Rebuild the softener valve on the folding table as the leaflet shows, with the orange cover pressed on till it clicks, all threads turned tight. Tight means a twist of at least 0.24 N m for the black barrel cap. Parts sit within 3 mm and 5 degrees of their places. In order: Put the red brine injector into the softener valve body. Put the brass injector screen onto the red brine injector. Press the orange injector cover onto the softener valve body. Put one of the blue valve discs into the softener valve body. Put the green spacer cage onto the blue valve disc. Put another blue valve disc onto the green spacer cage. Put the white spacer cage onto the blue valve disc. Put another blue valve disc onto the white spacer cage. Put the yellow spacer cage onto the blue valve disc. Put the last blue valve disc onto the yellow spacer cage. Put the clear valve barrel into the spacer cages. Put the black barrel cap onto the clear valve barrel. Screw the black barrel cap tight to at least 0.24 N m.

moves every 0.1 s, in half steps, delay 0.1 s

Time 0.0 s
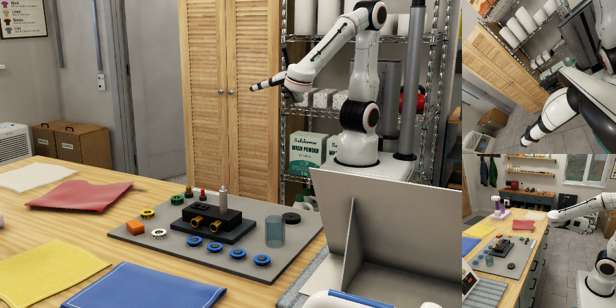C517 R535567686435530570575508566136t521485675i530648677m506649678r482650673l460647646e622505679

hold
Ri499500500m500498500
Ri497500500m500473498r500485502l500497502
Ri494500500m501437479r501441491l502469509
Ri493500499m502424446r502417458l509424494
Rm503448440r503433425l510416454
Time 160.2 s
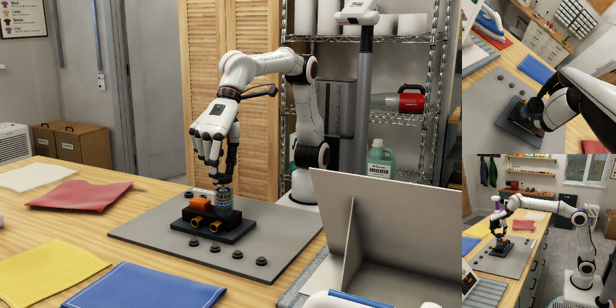C517 R492603539500600500451500413029t521533676i521602678m509564589r485561579l469560572e560548657

R502514504499500502500
R500510503
R502508501
R500504503
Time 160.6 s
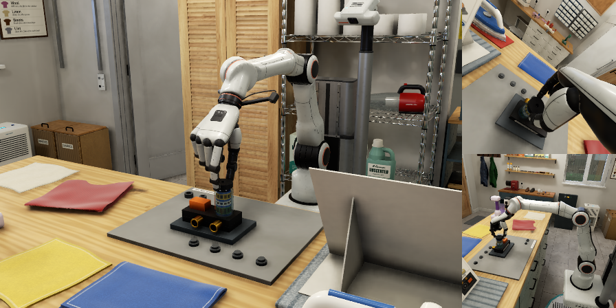C517 R492606539499600500451499413029t521532676i521602678m509564589r485561579l469560572e560548658

hold
hold
R502500501500526500500
R502500501501552498500
R502500501500560500500
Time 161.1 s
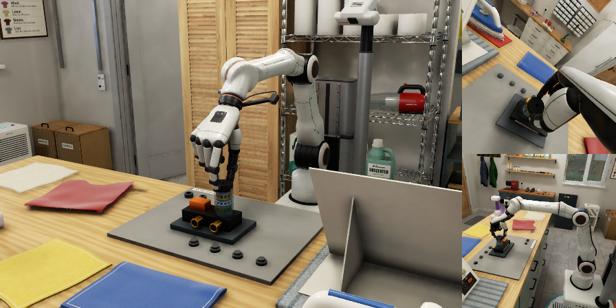C517 R492606539500600500440500420029t520533676i521602678m509564589r485561579l469560572e561548657

R500500500502566501500
R500500500502574501500
R500500500502582501500
R500500500503584503500
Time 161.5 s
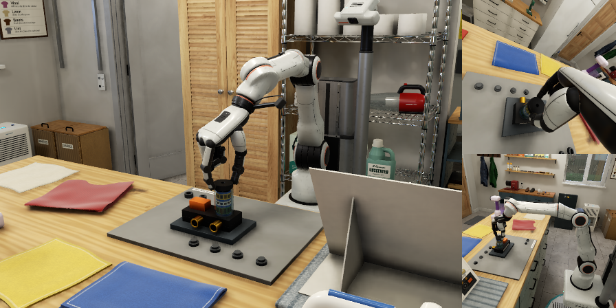C517 R492606539500600499411500455029t520533676i521602678m509564589r485561579l469560572e562549653

R500500500504582501500
R500500500503576500500
R500500500503568500500
R499500502504554498500
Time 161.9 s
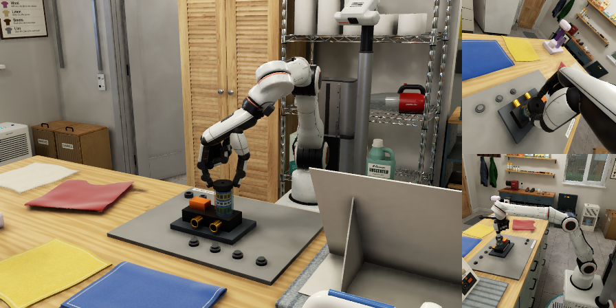C517 R491606538499600498402499521029t520533676i521602678m509564589r485561579l469560572e559560633

R499500502504544498500
R500498503504540498500
R500498503503536500500
R502500501501524498500
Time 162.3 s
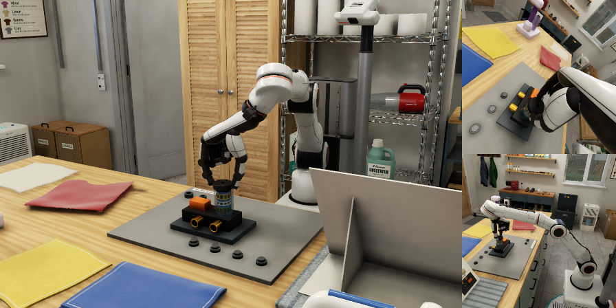C517 R491606538498600499415499552029t520533676i521602678m509564589r485561579l469560572e555572619

hold
hold
Rt503508499
Rt502506499i501492499
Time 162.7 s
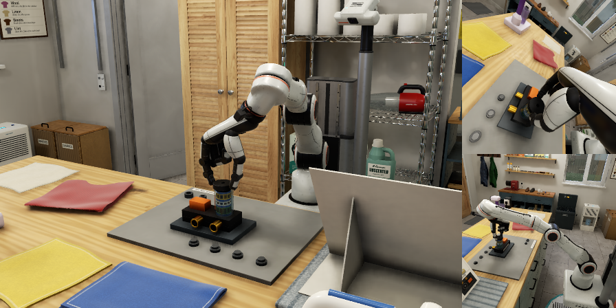C517 R491606538499600499419499558028t520534676i521602678m509564589r485561579l469560572e554575616

R502498504500498500500t500502500i500497500
Rt499500500i500501500
R500498503500498500500t499499500i500501500
R502498501500496500500t499498500i500502500
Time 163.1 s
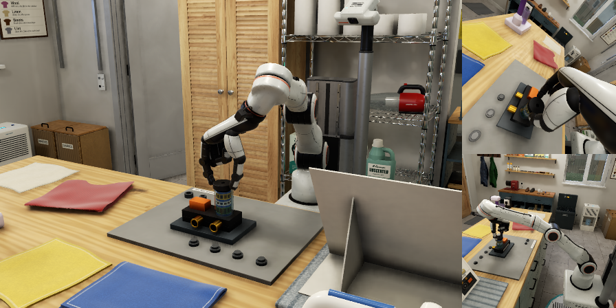C517 R491606538499600500418499558030t521533676i521604678m509564589r485561579l469560572e554574617

R500498503500496500500t499497500i500502500
R500498503500494500500t499496500i500503500
R499498504500480500500
R499498504500464500500t500497500i500501500m500498507r500498506l501498505
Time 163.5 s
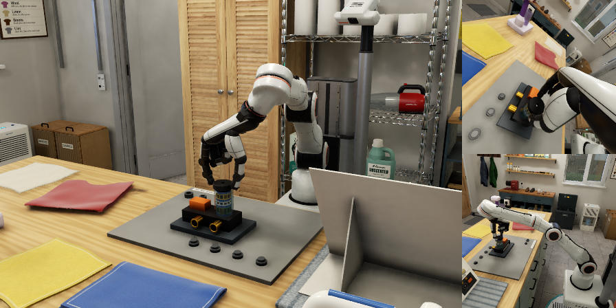C517 R491606538499600500415499553035t520529676i521607679m509564589r485561579l469560572e555570621

R502496504497456500500i500499500m500499508r501498505l500498504
R502498501497446500500t501498500m500500509r501497509l500497508
R503496503497436500500m500500508r501500506l500499505
R502496504497430500500m500499507r499500505l501500504
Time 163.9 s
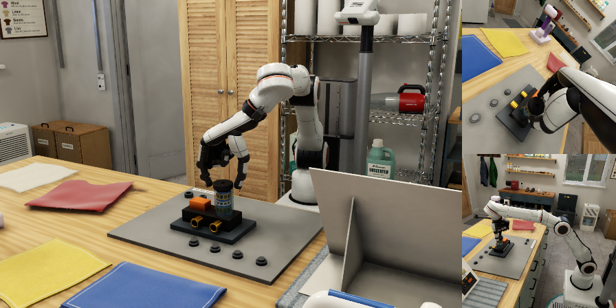C517 R492606538500600502402499518037t521527676i521607679m509563599r486558588l469556579e559558636

R500496506494424500500r499500503l501500502
R499498504494420500500m500500502r499500503l501500502
R499496504494418500500r500499502l500500502
R500496503494422500500m500500501r500499502l500500502
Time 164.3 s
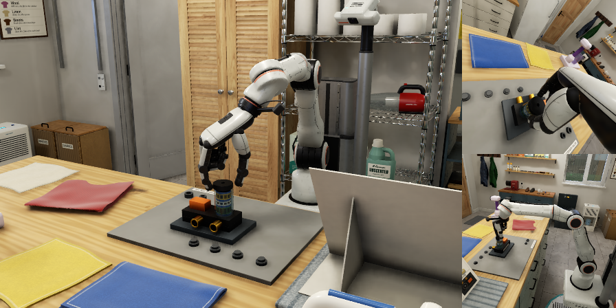C517 R492607539500600502408501460037t521527676i521607679m509562605r485558592l469556583e562550652

R499496504494430500500l501499501
R499496504496438499500l501499501
R499496504496440499500
R498496506496440499500
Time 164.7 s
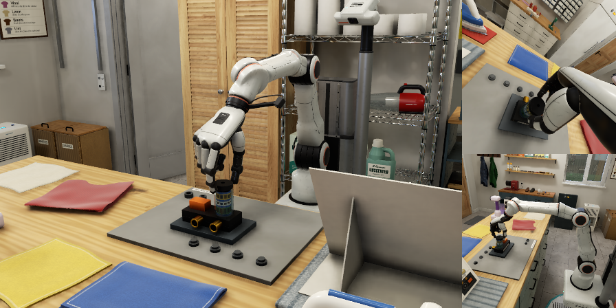C517 R492607539499600502441501419036t521527676i521607679m509562605r486557594l470556584e560548657

R498496506496440499500
R497498503497438497500
R497498503498438499500
R497500503498436499500
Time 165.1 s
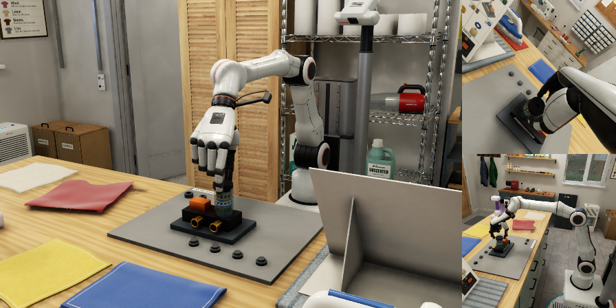C517 R492607539499600501484501401037t521527676i521607679m509562605r486557594l470555584e554550654

R499498504500430497500
R497500503500426497500
R497500503500428497500
R497500503501432496500
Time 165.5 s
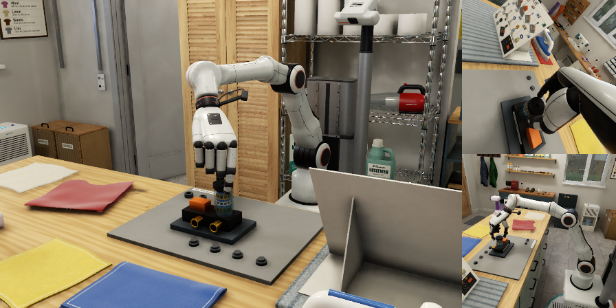C517 R492607539498600500537501407037t521526676i521607679m509562605r486557594l470555584e542559643

R499500502501446496500
R500502503503472497500
hold
hold
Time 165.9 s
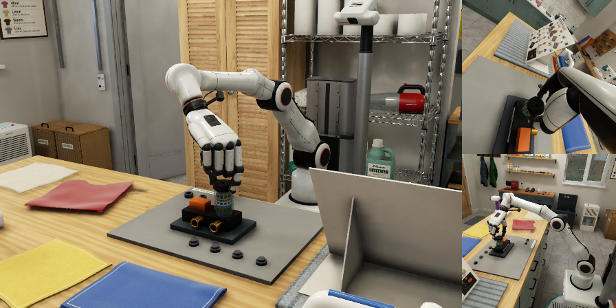C517 R491607539499600500564501423037t521526676i521607679m509562605r486557594l470555584e534567636

hold
Rt500505500i500494499
Ri500493499
Rt500505500i500494500
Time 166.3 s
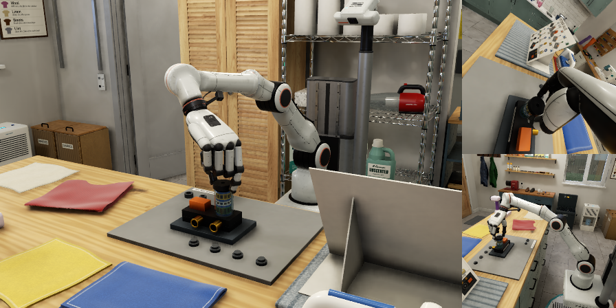C517 R491607540500600501564501423032t521529676i522603678m509562605r486557594l470555584e534568636

Rt500504500i500496500
Rt500499500i499500500
Rt500504499i500495499m500500499r500500499l500500499
Rt501511498i501488498m500500496r500500496l501501496
Rt501516497i502483496m500499495
